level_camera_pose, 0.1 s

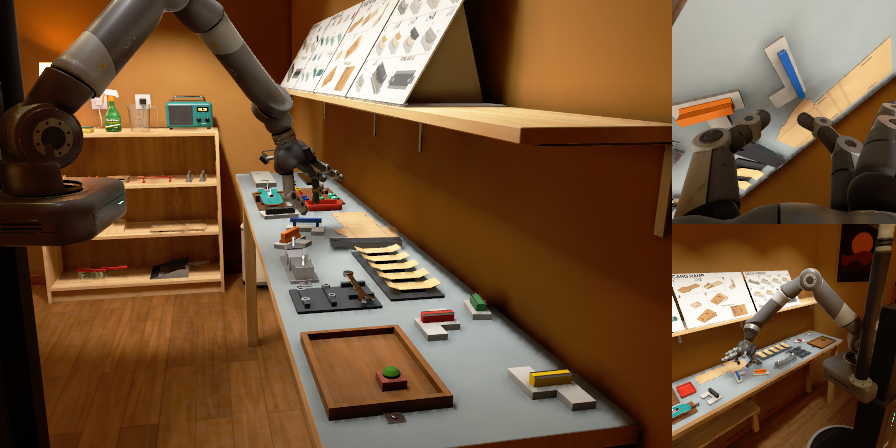R -71 325 1597, 32 93 18, 51 -33 80, 36, tips 0 -31 176, 30 123 159, 0 29 178, -30 122 159. Base. Camera 419, 0 24 97, 100 -1 0
R482581649532593518551467580036t500500500i500500500m500500500r500500500 B500500500

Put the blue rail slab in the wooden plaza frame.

R482582653537592514530474592038t500499500i500502498m500501500r500503497
